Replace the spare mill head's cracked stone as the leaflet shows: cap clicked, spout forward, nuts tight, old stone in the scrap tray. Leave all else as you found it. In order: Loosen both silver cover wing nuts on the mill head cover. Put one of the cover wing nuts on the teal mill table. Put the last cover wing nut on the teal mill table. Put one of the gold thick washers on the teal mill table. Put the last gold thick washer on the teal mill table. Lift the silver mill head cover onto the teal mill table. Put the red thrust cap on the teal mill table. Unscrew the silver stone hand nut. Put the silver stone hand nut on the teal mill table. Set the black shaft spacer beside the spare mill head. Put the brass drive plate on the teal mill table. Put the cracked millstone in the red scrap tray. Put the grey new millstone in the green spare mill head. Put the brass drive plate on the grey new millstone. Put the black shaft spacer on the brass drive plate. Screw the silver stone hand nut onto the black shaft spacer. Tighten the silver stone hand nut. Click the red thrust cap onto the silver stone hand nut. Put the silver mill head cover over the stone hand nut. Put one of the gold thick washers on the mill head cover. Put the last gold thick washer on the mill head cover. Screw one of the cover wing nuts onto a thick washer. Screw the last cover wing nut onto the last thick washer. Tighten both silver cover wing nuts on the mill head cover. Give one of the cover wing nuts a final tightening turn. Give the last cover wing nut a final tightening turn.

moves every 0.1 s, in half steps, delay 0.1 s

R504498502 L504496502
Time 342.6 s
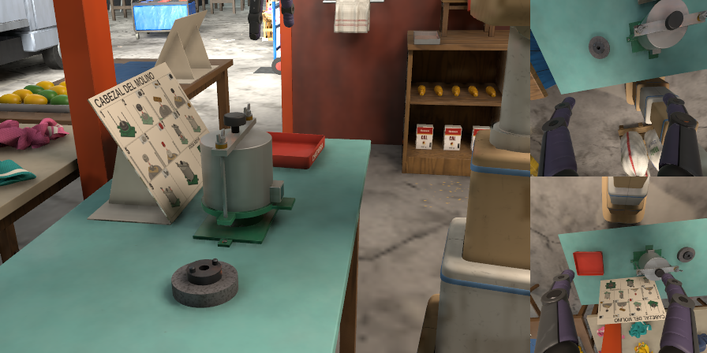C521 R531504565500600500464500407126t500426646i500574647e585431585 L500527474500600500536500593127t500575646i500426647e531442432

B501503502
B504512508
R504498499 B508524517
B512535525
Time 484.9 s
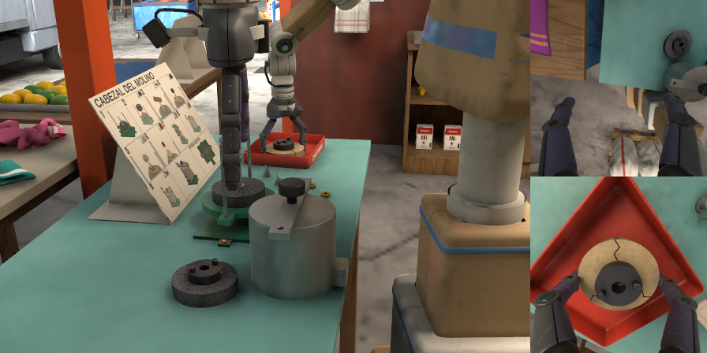C521 R507627624500600500411500454102t500440646i500559647e544520601 L489551394500600500503500600127t500575646i500426647e530473361

hold
R503498498t500532499i500450493
Rt500511501i500482501
R503496498t500499500i500501500
R503494498t500497500i500503500
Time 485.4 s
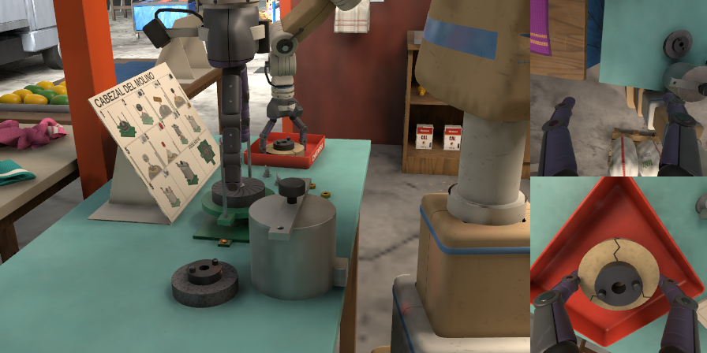C521 R507627624500600500411500454104t500440646i500560647e544520601 L489551394500600500503500600127t500575646i500426647e530473361

Rt500496500i500504501
Rt500490499i500510500
R503488498t500493500i500507500
R503466498t500497500i500502500
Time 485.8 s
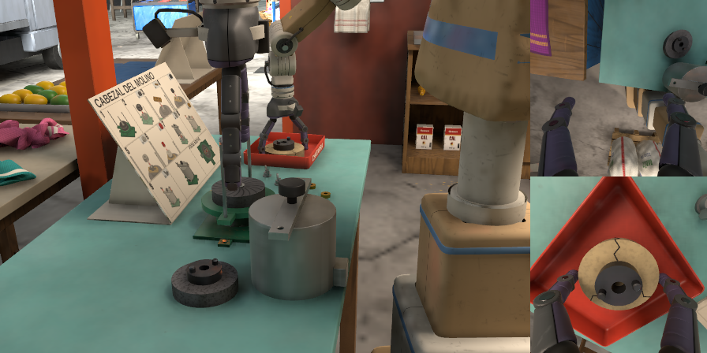C521 R507627624500600500411500454124t500430646i500570647e544519602 L489551394500600500503500600127t500575646i500426647e530473361

R503440498
R502410499
R501388492
R494384464500502500500
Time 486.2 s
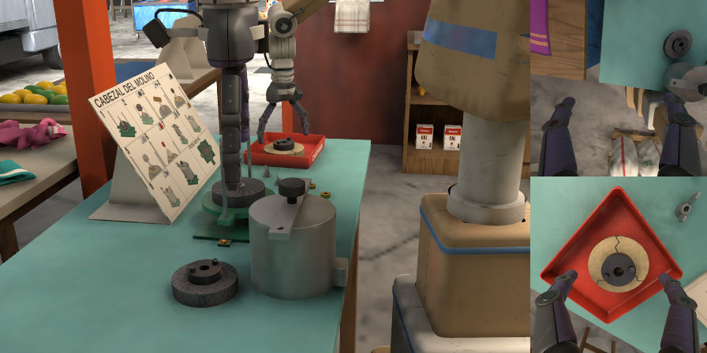C521 R507610624499600500411500454122t500430646i500569647e550508608 L489551394500600500503500600127t500575646i500426647e530473361

R487396432
R480422404499502498500
R477450388
R473472379499502498500
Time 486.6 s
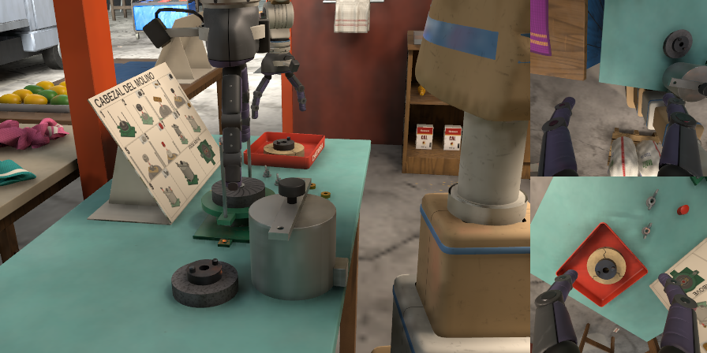C521 R503594607499600500411499455122t500430646i500569647e551500610 L489551394500600500503500600127t500575646i500426647e530473362

R473482376499504498500e444490468
R472486371
R473486376499502498500
R473488373499502498500
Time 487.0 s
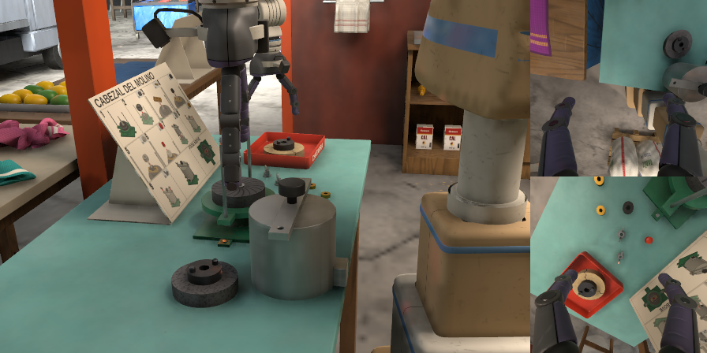C521 R496591581500600501410500457122t500430646i500569647e540498602 L489551394500600500503500600127t500575646i500426647e530472361

R473488376e431498435
R472486374498502501500e432486424 Le498502504
R472486377498504501500e435486418
R472486374e438492412
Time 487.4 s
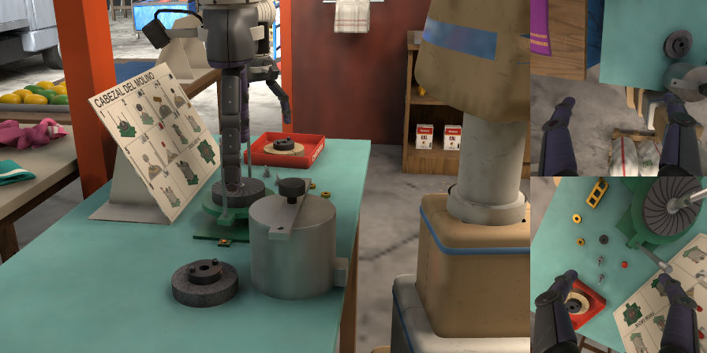C521 R490589555500600500409500459122t500430646i500569647e527497587 L489551394500600500503500600127t500575646i500426647e530473361

R474488377500502500500e443490402
R474488380500502500500e451490393
R472486381498504501500e461494393
R474488380e471500386
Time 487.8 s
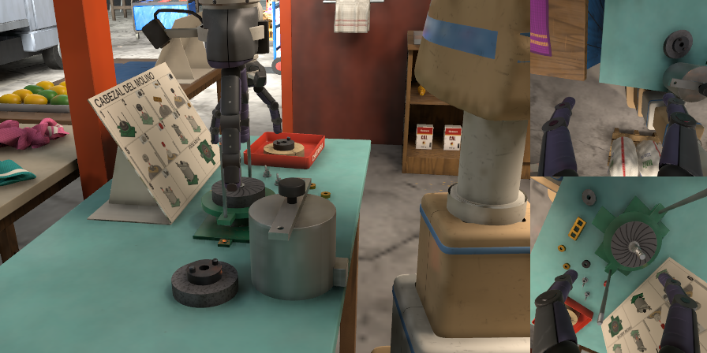C521 R485588533500600501408501461122t500430646i500569647e518495572 L489551394500600500503500600127t500575646i500426647e530472361

R475488387498502501500
R480490411
R489492437
R496494470
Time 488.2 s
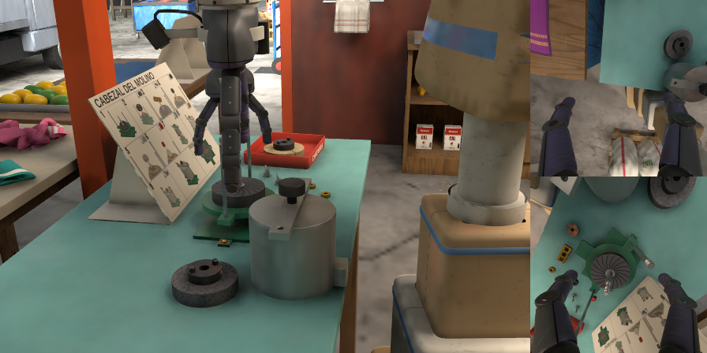C521 R480586511500600500407500462122t500430646i500569647e514495550 L489551393500600500503500600127t500575646i500426647e530473361

hold
hold
hold
hold
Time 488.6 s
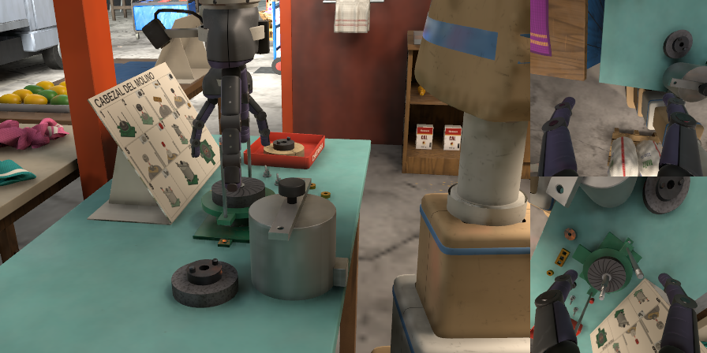C521 R479586509500600500407500462122t500430646i500569647e513495546 L489551394500600500503500600127t500575646i500426647e530472361

hold
R502498503
R503500508
hold
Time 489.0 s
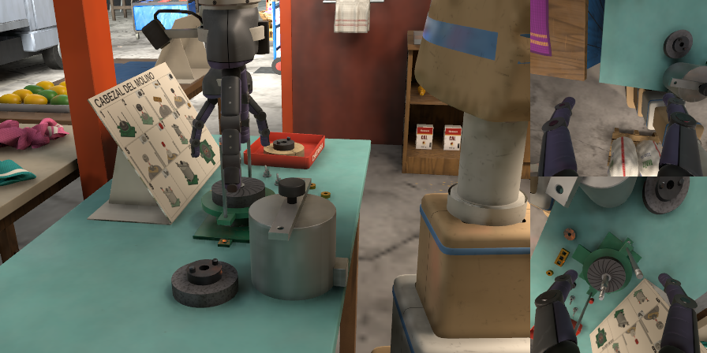C521 R479586509500600500408500462122t500430646i500569647e513495546 L489551394500600500503500600127t500575646i500426647e530473361

hold
hold
hold
B501506505
B505518515
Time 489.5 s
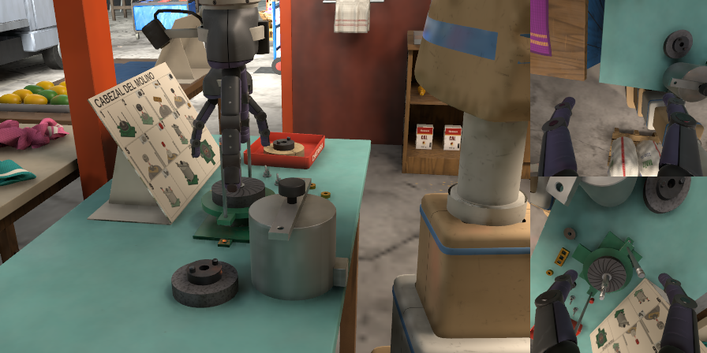C521 R479586509500600500408500462122t500430646i500569647e513496546 L489551394500600500503500600127t500575646i500426647e530473361

B509533527
B511546537
B512551541
B512551541
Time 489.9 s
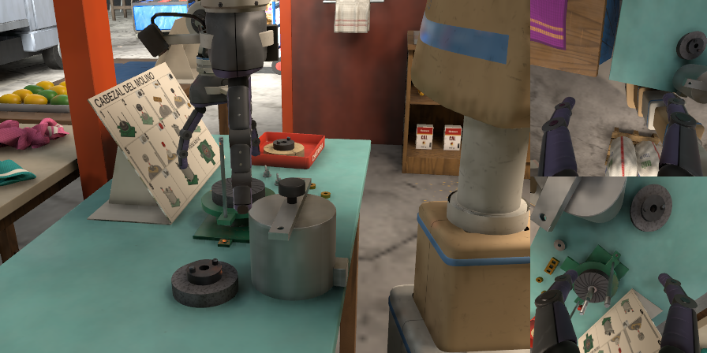C521 R473586485500600500411500454122t500430646i500569647e502496520 L492551371500600500495500600127t500575646i500426647e537473338

B510542534
B507529524
hold
hold
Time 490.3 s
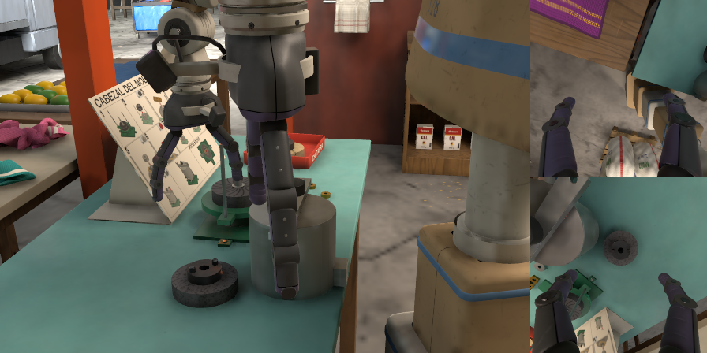C521 R468586459500600500415500447122t500430646i500569647e496495503 L498551347500600501486499599127t500575646i500426647e544472323

hold
hold
hold
hold
